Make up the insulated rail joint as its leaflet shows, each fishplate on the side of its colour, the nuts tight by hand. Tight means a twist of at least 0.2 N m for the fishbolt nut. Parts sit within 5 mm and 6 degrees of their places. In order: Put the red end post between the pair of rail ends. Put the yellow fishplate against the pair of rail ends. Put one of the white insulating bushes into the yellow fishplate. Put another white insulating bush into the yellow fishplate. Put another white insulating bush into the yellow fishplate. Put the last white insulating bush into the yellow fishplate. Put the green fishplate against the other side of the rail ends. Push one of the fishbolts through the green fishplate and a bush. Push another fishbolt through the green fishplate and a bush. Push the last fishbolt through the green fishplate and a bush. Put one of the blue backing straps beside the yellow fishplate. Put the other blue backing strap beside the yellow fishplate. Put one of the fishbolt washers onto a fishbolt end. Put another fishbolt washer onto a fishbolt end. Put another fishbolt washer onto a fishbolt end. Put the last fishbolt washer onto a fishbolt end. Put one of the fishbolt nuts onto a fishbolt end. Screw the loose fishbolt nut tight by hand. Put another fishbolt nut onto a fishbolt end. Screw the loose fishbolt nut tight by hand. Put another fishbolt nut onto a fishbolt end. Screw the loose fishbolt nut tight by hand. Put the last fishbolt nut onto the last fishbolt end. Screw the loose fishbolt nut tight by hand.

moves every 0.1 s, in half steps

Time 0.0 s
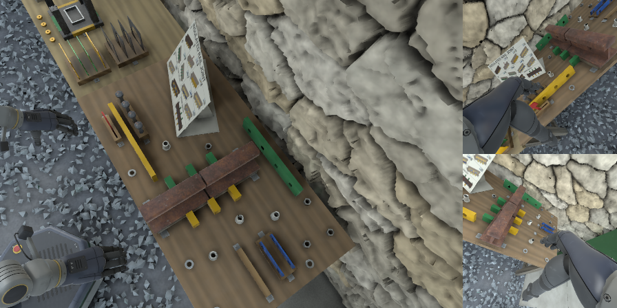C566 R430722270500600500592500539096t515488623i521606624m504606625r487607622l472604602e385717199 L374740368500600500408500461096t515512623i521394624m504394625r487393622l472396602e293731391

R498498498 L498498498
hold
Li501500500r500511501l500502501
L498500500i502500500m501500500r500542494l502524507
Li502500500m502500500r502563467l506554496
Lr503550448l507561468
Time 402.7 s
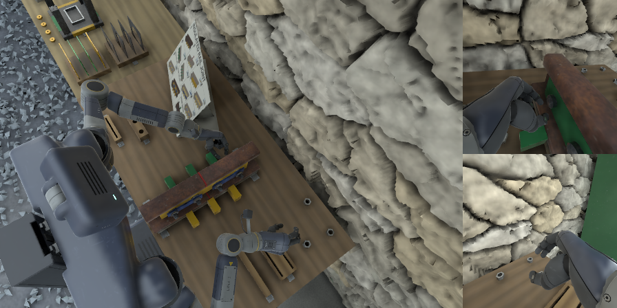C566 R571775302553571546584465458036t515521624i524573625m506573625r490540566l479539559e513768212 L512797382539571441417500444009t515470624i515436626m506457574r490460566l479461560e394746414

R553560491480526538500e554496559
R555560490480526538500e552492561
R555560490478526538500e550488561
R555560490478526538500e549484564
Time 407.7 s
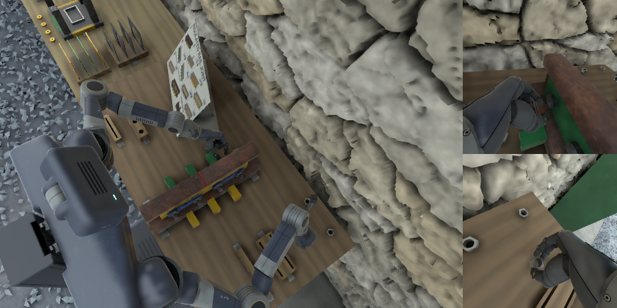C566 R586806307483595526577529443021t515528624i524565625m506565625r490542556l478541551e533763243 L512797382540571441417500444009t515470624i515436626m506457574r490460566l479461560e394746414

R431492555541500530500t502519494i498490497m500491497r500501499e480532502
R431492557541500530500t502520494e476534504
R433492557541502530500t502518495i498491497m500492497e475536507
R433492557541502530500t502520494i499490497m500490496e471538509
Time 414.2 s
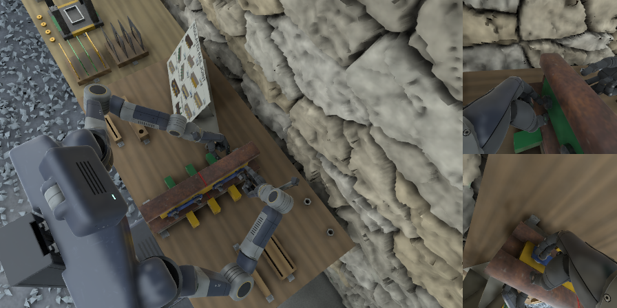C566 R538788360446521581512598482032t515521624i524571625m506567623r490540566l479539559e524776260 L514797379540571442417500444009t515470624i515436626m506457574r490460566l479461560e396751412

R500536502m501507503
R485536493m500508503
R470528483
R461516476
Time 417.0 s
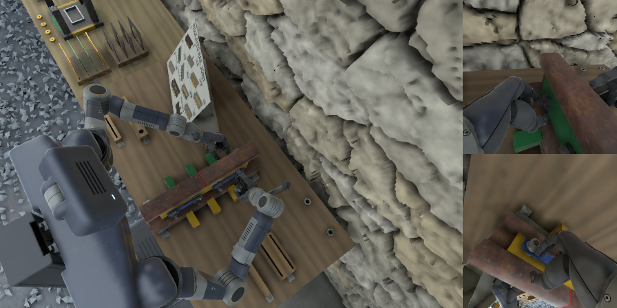C566 R530787356446521581512598482035t515521624i523570625m506573625r490540566l479539559e520780257 L514797379540571442417500444010t515470624i515435626m506457574r490460566l479461560e396751412

R536498523i501500500
R534508521i501503500
R526522516i500504501m501503501
R515532511m501505502
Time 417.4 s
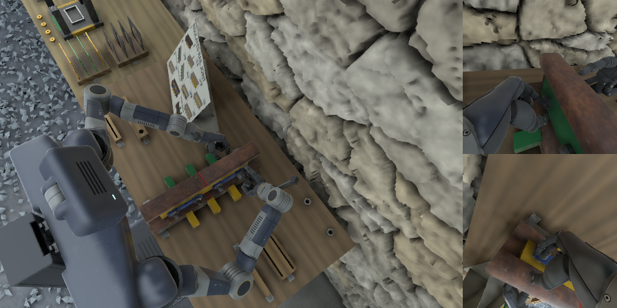C566 R537788361446521581512598483033t515521624i524571625m506567624r490540566l479539559e524777261 L514797379540571442417500444009t515470624i515436625m506457574r490460566l479461560e396751412

R500536502m501507502
R485536493m501508502 Li500499501
R472528483m500508502e482520482
R464518477e480520478
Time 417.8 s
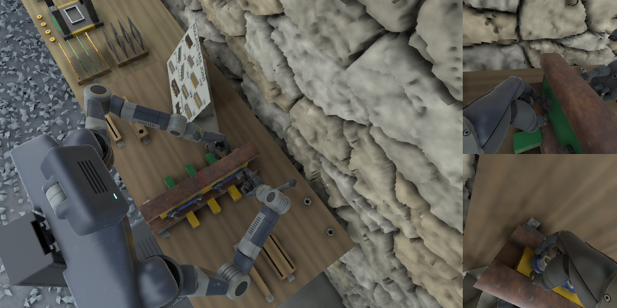C566 R536795360446521581512598483037t515521624i523572626m508575626r490540566l479539559e521780259 L514797380540571442417500444009t515470624i515436625m506457574r490460566l479461560e396751412

R474508482
Rm499498500
Rm499496499
hold
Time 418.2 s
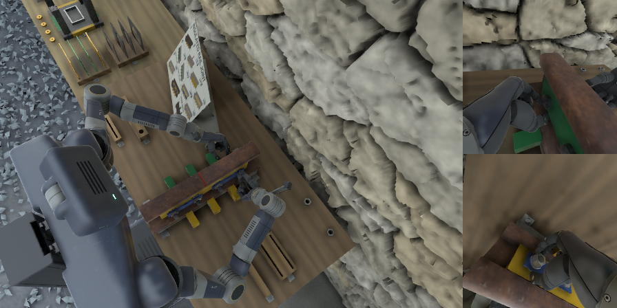C566 R533796358446521581512598483038t515521624i524573626m506575626r490540566l479539559e519782257 L514797379540571442417500444010t515470624i515435626m506457574r490460566l479461560e396751412

Rm500497499
hold
R500498496m500498499
Rm500497499
R500500496
hold
R500498496 Li501500499
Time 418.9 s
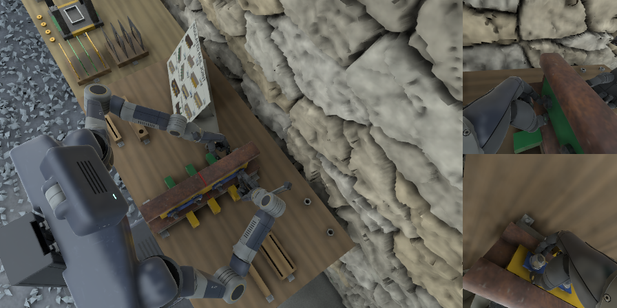C566 R533797358446521581512598483036t515521624i524573626m506573625r490540566l479539559e518782257 L514797379540571442417500444010t515470624i515435626m506457574r490460566l479461560e396751412

Rm500497500
R491494491
R476488482 Li500501500
R470480479
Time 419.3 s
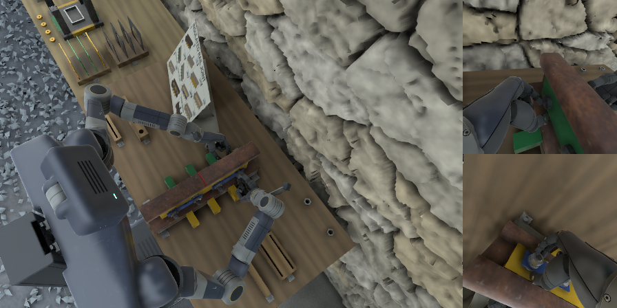C566 R531796357446521582512598483037t515521624i524575626m506571626r490540566l479539559e517783256 L514798380540571442417500444010t515470624i515435625m506457574r490460566l479461560e396751412

R474472482m500500499
R487466491i499493499m500501500
R504464502i500491498m500502500
R519468512
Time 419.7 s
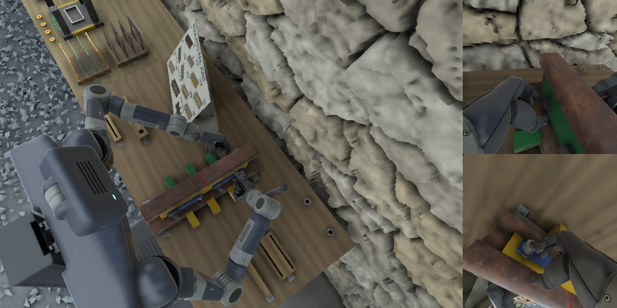C566 R528789355446521581512598482036t515521624i523573625m506571625r490540566l479539559e518783255 L514797379540571442417500444009t515470624i515436625m506457574r490460566l479461560e396751412

R530478519i501495499 Li500501501
R536492523i501500500
R534504521i500502501
R528514517i500503501
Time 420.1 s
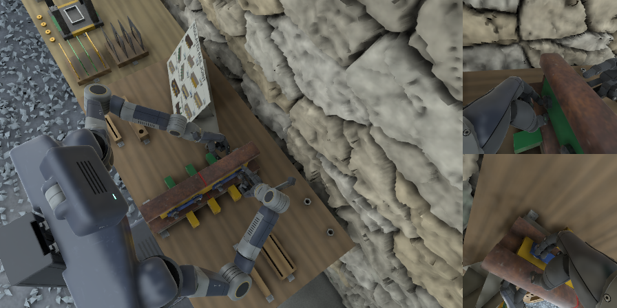C566 R535787360446521581512598482033t515521624i524570625m506569624r490540566l479539559e523778260 L514797379540571442417500444009t515470624i515437626m506457574r490460566l479461560e396751412

R519526514
R509534509m501506502e500500502
R494536499m501508503 Li500500499
R479532488m500509503
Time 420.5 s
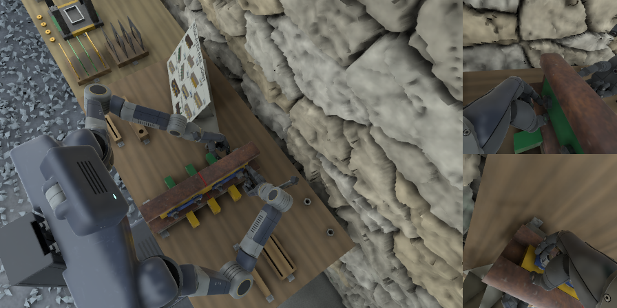C566 R538792362446521581512598483033t515521624i524572625m507568624r490540566l479539559e523778260 L514797380540571442417500444009t515470624i515437626m506457574r490460566l479461560e396751412

R466524479 Li500499499
R455510472m499505501 Li500499500
R457494470m498499500
R465492475m499497499
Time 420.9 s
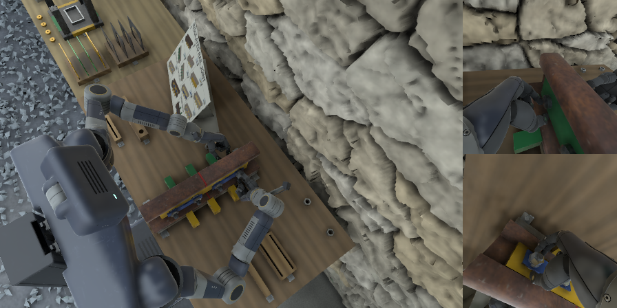C566 R531795357446521582512598483040t515521624i525576626m506577627r490540566l479539559e517783256 L514797379540571442417500444010t515470624i515435625m506457574r490460566l479461560e396751412

R474496482m500496499
R498502496i498494499m500496499
R523514514i498493499
R532516521i499495499
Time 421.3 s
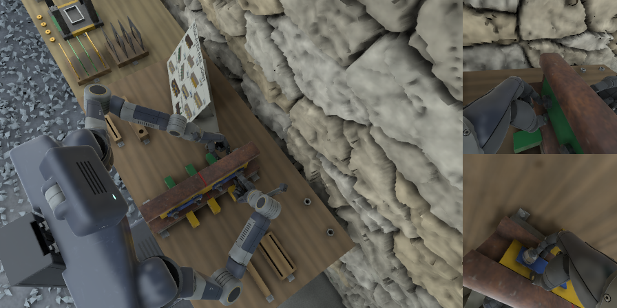C566 R530797357446521581512598482036t515521624i523573625m506572626r490540566l479539559e516784256 L514797379540571442417500444010t515470624i515435625m506457574r490460566l479461560e396751412

R521508512i500496500
hold
Ri501501500
Ri501502500 Li500499501
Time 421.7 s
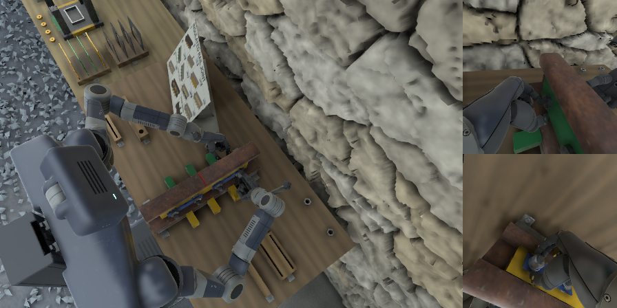C566 R532798359446521581512598483035t515521624i523570625m506572625r490540566l479539559e518783258 L514797379540571442417500444009t515470624i515436625m506457574r490460566l479461560e396751412

R503502492504500502500
R510504481513500507500
R514504477525500491500i500501500e467524469
R508502481542498456500e434542458
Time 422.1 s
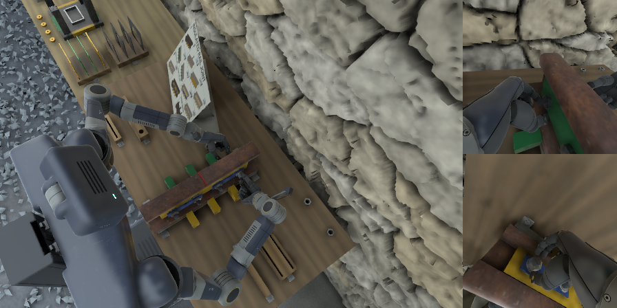C566 R534798356446513583513599492035t515521624i524572625m506572625r490540566l479539559e514785254 L514797379540571442417500444009t515470624i515436626m506457574r490460566l479461560e396751412

R501500488551498429500e400556460
R495500494554500420500e377556474
R496500498553500422500 Li500499500
R496506498547500429500
